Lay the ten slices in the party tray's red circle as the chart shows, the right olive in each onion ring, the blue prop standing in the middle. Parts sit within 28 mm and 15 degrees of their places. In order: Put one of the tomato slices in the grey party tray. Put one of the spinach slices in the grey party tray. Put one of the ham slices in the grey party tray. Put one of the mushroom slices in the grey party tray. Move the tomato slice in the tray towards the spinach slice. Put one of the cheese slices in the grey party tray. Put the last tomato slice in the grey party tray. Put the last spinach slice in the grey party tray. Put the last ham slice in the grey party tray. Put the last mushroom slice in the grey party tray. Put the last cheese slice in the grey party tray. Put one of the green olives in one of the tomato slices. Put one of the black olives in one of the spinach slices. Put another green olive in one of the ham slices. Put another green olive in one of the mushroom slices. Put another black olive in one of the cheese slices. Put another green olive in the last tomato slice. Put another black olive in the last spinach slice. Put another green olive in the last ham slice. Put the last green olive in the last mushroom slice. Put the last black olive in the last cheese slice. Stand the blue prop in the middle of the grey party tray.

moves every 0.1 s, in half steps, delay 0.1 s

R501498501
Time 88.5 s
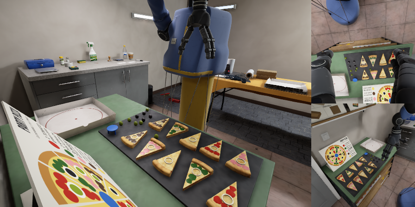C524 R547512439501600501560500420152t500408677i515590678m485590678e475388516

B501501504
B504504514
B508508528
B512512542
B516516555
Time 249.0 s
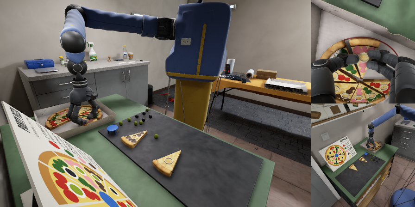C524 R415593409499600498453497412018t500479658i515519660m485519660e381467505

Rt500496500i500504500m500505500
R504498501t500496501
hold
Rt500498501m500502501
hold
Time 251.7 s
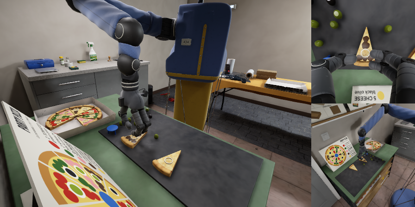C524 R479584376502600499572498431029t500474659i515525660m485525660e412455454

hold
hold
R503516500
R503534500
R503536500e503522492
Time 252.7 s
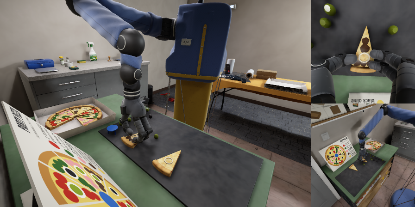C524 R479591376501600498573498431028t500474658i515525660m485525660e414459451

Rt500503500i500496500m500496500
Rt500504500i500490500m500495500
Ri500495500m500495500
Rt500503500i500499500m500495500
Rt500503501i500502500m500495500
Rm500499500
Rt500499500i500499500
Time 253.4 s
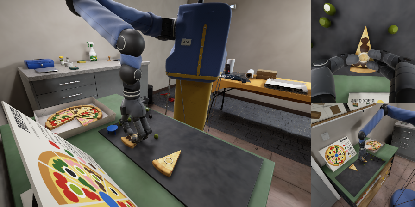C524 R479591376501600498573498431019t500479659i515520660m485519661e414459451

Rt500500499i500497499m500497498
Rt500502498i500496499m500496498
hold
Rt500503499i500496499m500495499
hold
Rm500497499
Rm500496498
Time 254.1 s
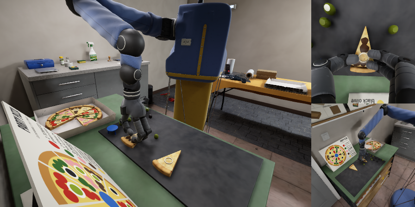C524 R479591376501600498573498431017t500479658i515519660m485518661e414459451

Rt500502499i500497499m500497498
Rt500503499
hold
hold
hold
R503496500i500496498
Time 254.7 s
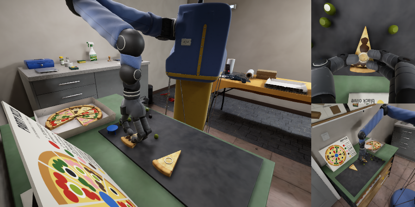C524 R479591376501600498573498431017t500479658i515519660m485518660e414459451

hold
R503492500t500504499
R503486503t500503499i500497499m500497499
R503474503
R497458503
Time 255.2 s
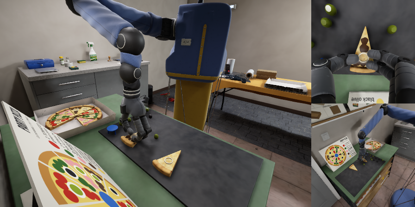C524 R479590376501600498573498431017t500479659i515519660m485518660e414458452

R487444507500498500500
R456444518500488500500e471468539
R422454526500476500500e457468559
R396472534501462499500e450478569
R386488538503452500500t500504498e450488572
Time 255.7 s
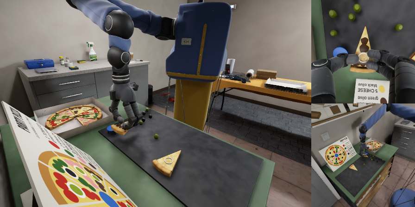C524 R467578380502600498581497441017t500478659i515518660m485518661e407451461

R381494538501448501500i500496498m500497498e454490570
R382496540500446503500t500505497e455494572
R382496540500446503500e460492570
R382496540501446501500i500496499e462498567
R382498540501446501500e458524569
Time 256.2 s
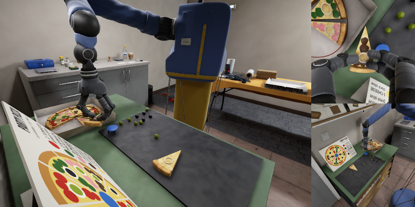C524 R435577390503600499599497486017t500479659i515519660m485518660e395447481

R384502538500446503500
R398514536500446503500
R419520526500448503500e481522532
R449530516500456503500e486540514
R473532510500468503500
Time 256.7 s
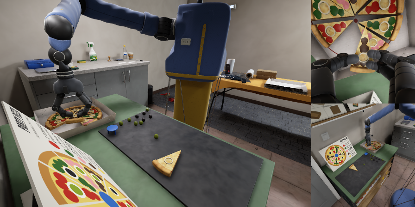C524 R408581399503600501594497534017t500479659i515519660m485518660e386452497

R490520507501484501500
hold
R504496501t500504498i500497499m500497499
R504496501499500501500t500503498m500498499
hold
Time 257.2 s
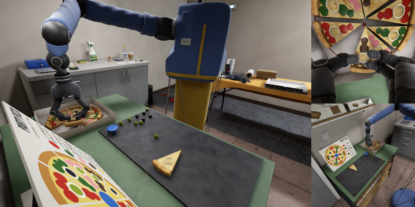C524 R406585400503600501590497544017t500479659i515519660m485518661e385455498

R503498500
R501508499
R500516497
R500522497
R503524500
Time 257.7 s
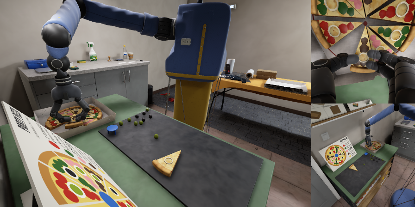C524 R406588400502600501590497544017t500479659i515519660m485518661e385457497

R504520501
R501516501
R501508501
hold
hold
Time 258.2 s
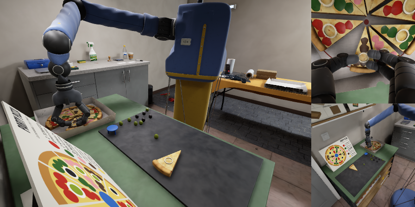C524 R406593400502600501590497544017t500478658i515519660m485518660e385460496

R501496504485500493500t500502499i500499499m500499499
R500494506472500486500t500499500i500499500m500500499
R498494510465500481500t500498500i500502501m500502500
R500494506466500483500t500497500i500503501m500503499
R501498501490500496500t500496500i500505501m500505499
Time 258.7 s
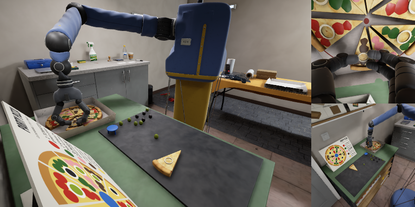C524 R405592400511598483590497544019t500477658i515519659m485519661e380464511

R504500496517500509500i500507501m500506500e518482441
R510502490532500516500t500498500
R507500493534500517500
R503498500521500513500i500504502m500501500
R501496501508500506500
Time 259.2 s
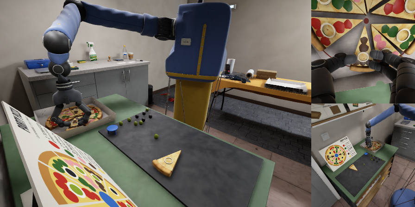C524 R406593399504600499590497544028t500474658i515525660m485525660e384461500

Ri500502501
hold
R503498500
hold
R503492500
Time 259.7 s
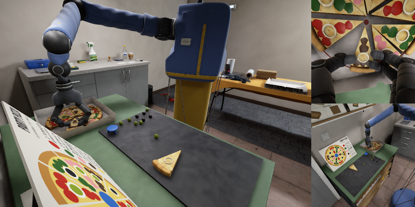C524 R406593400503600501590497544029t500474658i515526660m485525660e385460496

R503480503i500500501
R508462500i500499500
R517446495e507476493
R543444481500494500500
R571452464501482501500i500499499
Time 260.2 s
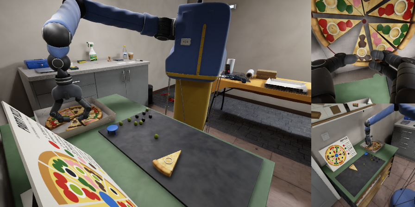C524 R408585399503600501590497544029t500474658i515526661m485525660e386457497

R597470453501468501500
R609486446501454501500e545482417
R614494445500444500500e552482413
R615494443500442500500e556484412
R612496446500444500500e559490414
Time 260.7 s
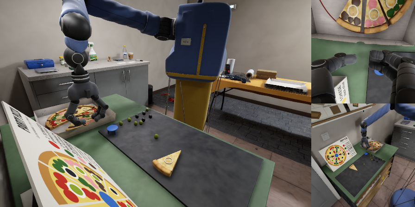C524 R434580385501600502567498575029t500474658i515525660m485525660e395450479

R612496446500442500500e565488414
R615498446500442500500e569490416
R614496445500442500500e573492417
R615498443500442500500e577494419
R615496443499442499500e583494422
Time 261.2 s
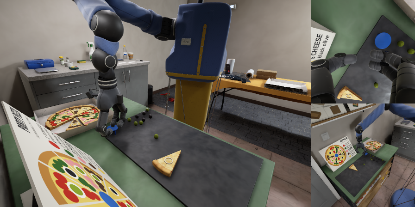C524 R463580370500600503519497598029t500474658i515525660m485525660e413446456

R614496448499444499500e587492426
R612496446500444500500e590496429
R615496446499444501500e594500430
R614500445499444501500e598500435
R608502447499442499500e600496442
